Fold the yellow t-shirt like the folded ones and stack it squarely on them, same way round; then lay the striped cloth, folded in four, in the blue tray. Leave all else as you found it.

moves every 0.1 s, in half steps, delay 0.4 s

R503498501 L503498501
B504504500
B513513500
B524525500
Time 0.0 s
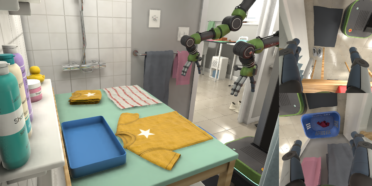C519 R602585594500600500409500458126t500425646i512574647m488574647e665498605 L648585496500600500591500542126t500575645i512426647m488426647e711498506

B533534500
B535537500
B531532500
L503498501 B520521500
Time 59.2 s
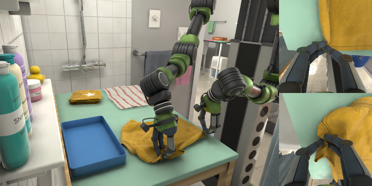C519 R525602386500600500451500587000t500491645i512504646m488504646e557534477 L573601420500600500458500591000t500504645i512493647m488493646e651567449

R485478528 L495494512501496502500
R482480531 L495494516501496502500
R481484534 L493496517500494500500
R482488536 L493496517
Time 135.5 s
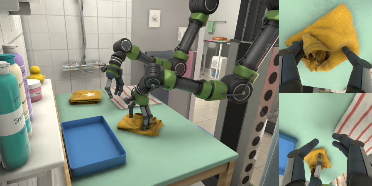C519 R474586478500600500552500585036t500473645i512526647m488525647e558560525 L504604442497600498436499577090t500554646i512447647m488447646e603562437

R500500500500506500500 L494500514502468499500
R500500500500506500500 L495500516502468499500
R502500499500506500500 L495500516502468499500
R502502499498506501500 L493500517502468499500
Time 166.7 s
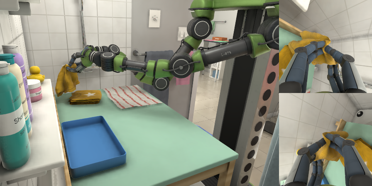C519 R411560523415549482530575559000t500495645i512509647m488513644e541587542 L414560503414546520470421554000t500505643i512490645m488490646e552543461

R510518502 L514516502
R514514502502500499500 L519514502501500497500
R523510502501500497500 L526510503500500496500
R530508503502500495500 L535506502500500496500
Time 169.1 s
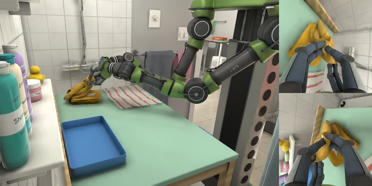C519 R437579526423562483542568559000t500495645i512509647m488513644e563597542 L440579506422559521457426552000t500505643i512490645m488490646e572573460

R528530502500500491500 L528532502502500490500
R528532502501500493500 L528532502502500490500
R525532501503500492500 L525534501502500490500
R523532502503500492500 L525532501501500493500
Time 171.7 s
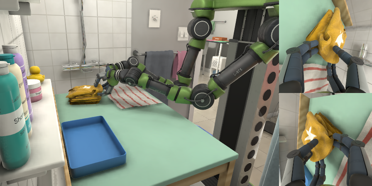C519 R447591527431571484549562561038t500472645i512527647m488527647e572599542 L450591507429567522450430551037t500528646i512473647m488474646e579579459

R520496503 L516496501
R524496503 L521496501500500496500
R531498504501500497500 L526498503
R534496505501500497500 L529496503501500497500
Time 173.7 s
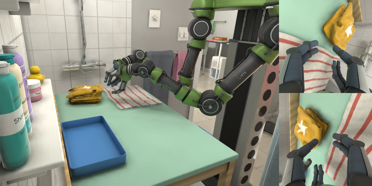C519 R461586532444581485556551565037t500472645i512527647m488527647e573599543 L470585503441578519437440549037t500528646i512473647m488474646e589586457

R495466516504496489500 L537462463
R498478510 L523476479498496492500
L512490492
hold
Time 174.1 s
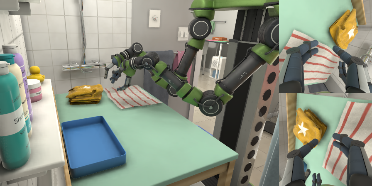C519 R460579536452587486559544568037t500472645i512527647m488527647e561596546 L477578496449584516429448547037t500528646i512473647m488474646e588586456

hold
hold
hold
hold
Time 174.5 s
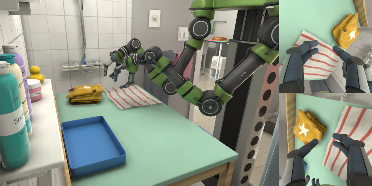C519 R460577537454588486560541569037t500472645i512527647m488527647e558595547 L480576494451586515427451547037t500528646i512473647m488474646e588586456

L504498498
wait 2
L471500501499502498500t500491500i500508500m500508500
L439500504497504499500t500488500i500512500m500512500
L414500508496506497500t500488500i500512500m500512500
L408500509495506498500t500497500i500502500m500501500
L411502509495506498500t500491497i500507498m500507498
L416502511495506498500t500496500i500504500m500503500
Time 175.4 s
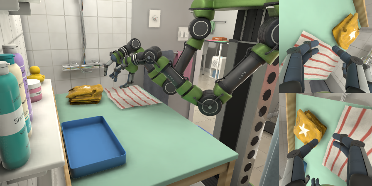C519 R460577537454588486560541569037t500472645i512527647m488527647e558595547 L477576494452587514427451548026t500522646i512478647m488479647e585584456

L423504512495506498500t500492497i500507498m500507498
L430504513496504497500t500483492i500514495m500513495
L437506514496504497500t500499500i500501500m500501500
L445506515496504497500t500492497i500506498m500506498
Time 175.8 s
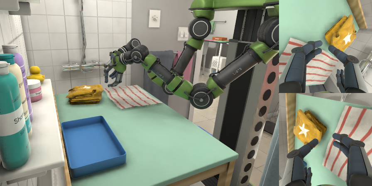C519 R460577537454588486560541569037t500472645i512527647m488527647e558595547 L462577496454588513427454551009t500513644i512486646m488486646e575576458

L451508518t500509505i500495503m500495503
L456510520497502499500
L460514523
L464516523m500498501
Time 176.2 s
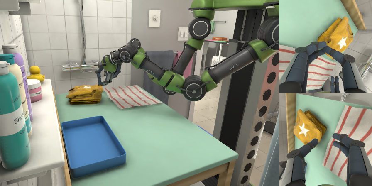C519 R460577537454588486560541569037t500472645i512527647m488527647e558595547 L452578498456589512428457554000t500505642i512492644m488492644e567567460

L472520521
L480522514
L491526509
L497530504
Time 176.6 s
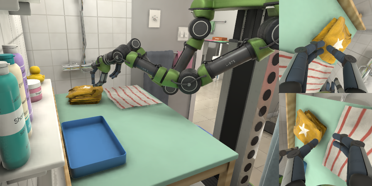C519 R460577537454588486560541569037t500472645i512527647m488527647e558595547 L444580501457589512428458555005t500512645i512489646m488489646e562560462

L501532502
L504532500
L504530500
L506526499
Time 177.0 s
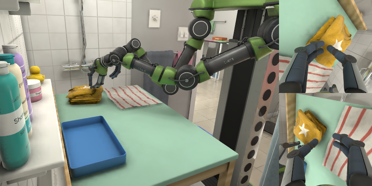C519 R460577537454588486560541569037t500472645i512527647m488527647e558595547 L442584503457589512428458555006t500512646i512489646m488489646e560558463

L506516499
L509510500
L513504500
L515502499
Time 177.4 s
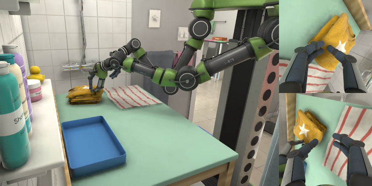C519 R460577537454588486560541569037t500472645i512527647m488527647e558595547 L442589504457589512428458555006t500512646i512489646m488489646e561559463

L519500497
L521500496
L523500497
L523500497
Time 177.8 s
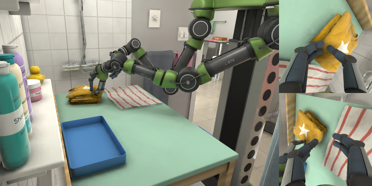C519 R460577537454588486560541569037t500472645i512527647m488527647e558595547 L443591504457589512428458555006t500512646i512489646m488489646e562561463

L526500498
L525500496
L525498496
L524498494
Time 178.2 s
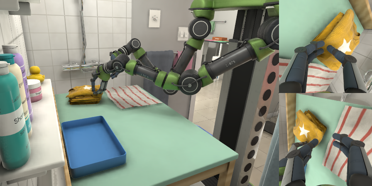C519 R460577537454588486560541569037t500472645i512527647m488527647e558595547 L446591503456589512428458555006t500512646i512489646m488489646e565564462

L524488494
L521476494
L523462493
L525454492
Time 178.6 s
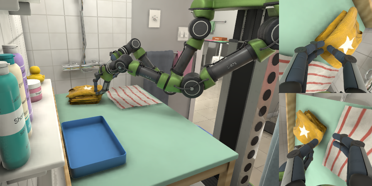C519 R460577537454588486560541569037t500472645i512527647m488527647e558595547 L449592503457589512428458555006t500512646i512489646m488489646e567567462

L528452488
L532456484
L538462478
L546466472
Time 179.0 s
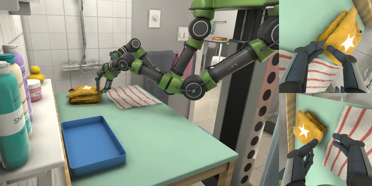C519 R460577537454588486560541569037t500472645i512527647m488527647e558595547 L453587502456589512428458555006t500512646i512489646m488489646e569569461

L553468467
L559470461
L563472457
L564476454
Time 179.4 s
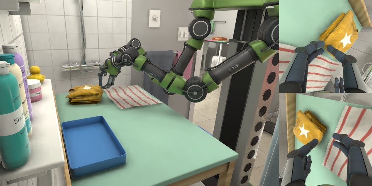C519 R460577537454588486560541569037t500472645i512527647m488527647e558595547 L458581499456589512428458555006t500512646i512489646m488489646e571572460

L549482464
L531490477
hold
hold
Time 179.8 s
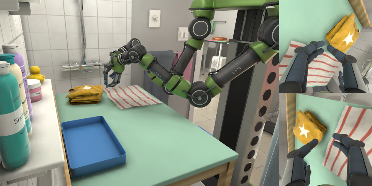C519 R460577537454588486560541569037t500472645i512527647m488527647e558595547 L467577493456589512428457555006t500512646i512489646m488489646e576577457

hold
hold
hold
hold
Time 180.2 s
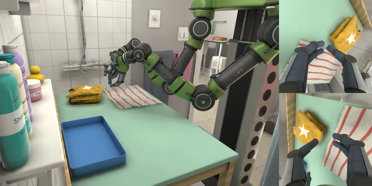C519 R460577537454588486560541569037t500472645i512527647m488527647e558595547 L470576490457589512428458555006t500512646i512489646m488489646e578579456

hold
Re504492498 L502500499e502494499
R502500499e510486497 Le505488497
Re516480496 Le510482497
Re521476496 Le512478496
Re522472495 Le513474495
Re525466496 Le515470495
Re529462494 Le518466495
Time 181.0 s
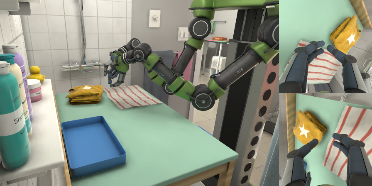C519 R460577537454588486560541569037t500472645i512527647m488527647e559593546 L470576490457589512428458555006t500512646i512489646m488489646e579578455

Re530458494 Le518462495
Re530454494 Le520460495
Re530452494 Le520458495
Re530450494 Le518456495
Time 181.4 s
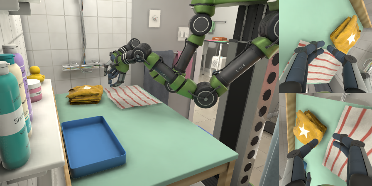C519 R460577537455588486560541569037t500472645i512527647m488527647e563589546 L470576490457589512428458555006t500512646i512489646m488489646e581574455

Re529450494 Le518454495
Re527448495 Le518454495
R504498498500500500500e527448495 Le516452496
Re525446496 Le515452495
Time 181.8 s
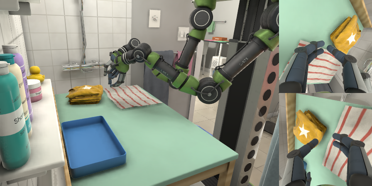C519 R460577537455588486560541569037t500472645i512527647m488527647e568581545 L470576490457589512428458555006t500512646i512489646m488489646e584568454

Re522446495 Le513450495
Re522446495 Le513450495
Re521446496 Le512450496
Re519446497 Le510450497
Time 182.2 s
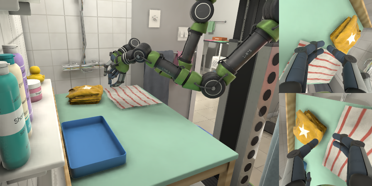C519 R460577537455588486560541569037t500472645i512527647m488527647e572574544 L470576490457589512428458555006t500512646i512489646m488489646e587560453

Re516446496 Le510450497
Re514446497 Le508450498
Re513452498 Le506454499
R502496499e508460498 Le504460498
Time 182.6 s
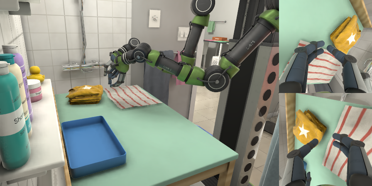C519 R460577537455588486560541569037t500472645i512527647m488527647e576565543 L470576490457589512428458555006t500512646i512489646m488489646e589553453

Re506468499 L503496501e502468499
Le502476499
hold
hold
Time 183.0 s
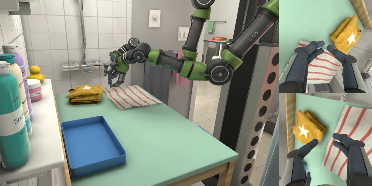C519 R460577537455588486560541569037t500472645i512527647m488527647e578558543 L470576490457589512428458555006t500512646i512489646m488489646e590546452

hold
hold
R540498486504492498500t500501500i500499500m500498500 L507496496498504496500t500508500i500492500m500492500
R577498475508482494500t500508498i500493498m500493498 L513496495495508494500t500514500i500486500m500487500
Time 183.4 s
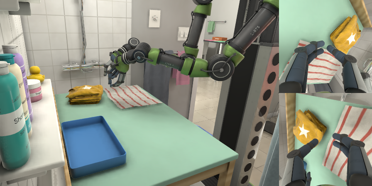C519 R460577537455588486560541569037t500472645i512527647m488527647e579555543 L470576490457589512428458555006t500512646i512489646m488489646e590543452

R607502464511476490500t500503500i500498500m500498500 L517496494493512490500
R616502459511472490500t500510497i500492498m500492498 L520498495492512488500
R616506459511472490500t500497501i500502501m500502501 L520500495492512488500t500503500
R612508461511470490500t500497501 L518502495492512488500i500499500
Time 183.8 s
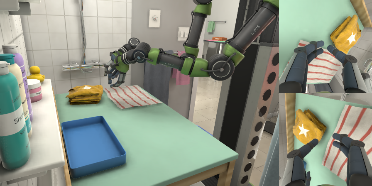C519 R464577536456589486558540571034t500474645i512525646m488525646e582555542 L471576490458590511428459557017t500518646i512484646m488484646e590543452

R608510461512470487500 L518504495492512488500
R604510463512470487500 L518506495492512488500
R601512465512470487500 L516506496492512488500
R597514466511470490500 L517508498492512488500
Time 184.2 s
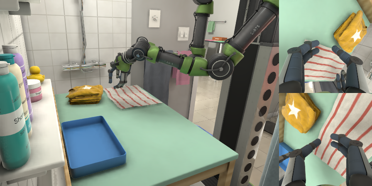C519 R481578530463592486548532581029t500477644i512523646m488523646e594555540 L474576490464593510430466563033t500526646i512475647m488476646e589542452

R591514467511470490500 L517508498492512488500
R587514469511472490500 L517508498492512488500
R581516470512470489500 L514508497492512488500
R578516472512470489500 L513510498492512488500
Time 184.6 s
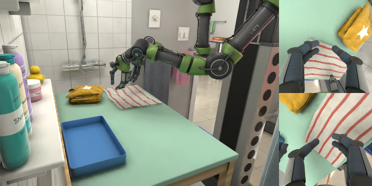C519 R497581524471595486536524590033t500475645i512524647m488524647e603554540 L476578489470595508433473569033t500526646i512475647m488476646e588541452

R572518475512470489500 L513512498491512487500
R567518477510472488500 L513512500491512487500
R562520477510472488500 L512512501492512488500
R556520478510472488500 L513514503492512488500
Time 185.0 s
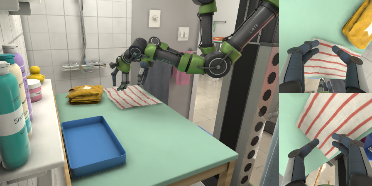C519 R510583519478597488523517596033t500475645i512524647m488524647e610553540 L478579489477597505436481574033t500526646i512475647m488476646e586540453

R551520481512470489500 L513516503492512488500
R543520483512470489500 L513516503492512488500
R537520485512470489500 L510516502492512488500
R531522486511472490500 L510516502492512488500
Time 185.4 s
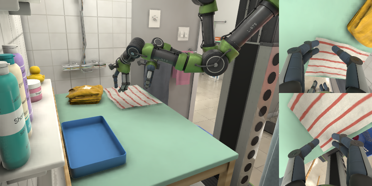C519 R520587516485598491509510599033t500475645i512524647m488524647e614552542 L480582489484599502440488579033t500526646i512475647m488476646e583538453

R527522491509476491500 L510520502495512489500
R523524493505480493500 L511522504498512492500
R521526494504484494500 L511530504501510493500
R521528492502486495500 L508534503502510495500
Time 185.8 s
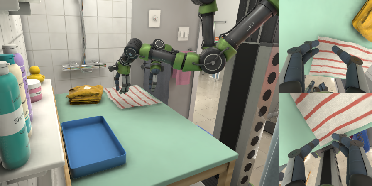C519 R526590514492600496493503600033t500475645i512524647m488524647e614552544 L481585489490599498444496583033t500526646i512475647m488476646e580536454

R519530493503488496500 L508542503502510495500
R517532494503488496500 L506546504502510495500
R515534495503488496500 L506550504502510495500
R512536494502486495500 L506554504502510495500
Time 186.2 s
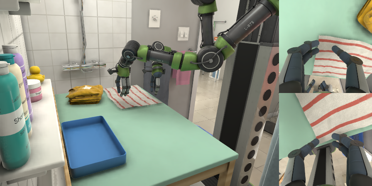C519 R529594513495600498483501599033t500475645i512524647m488524647e613553544 L483589490494600498449499586033t500526646i512475647m488476646e579535455

R509536495502486495500 L506558504504510494500
R507534496503488496500 L506556504504510494500
R504526498503492496500 L505540502503508496500
hold
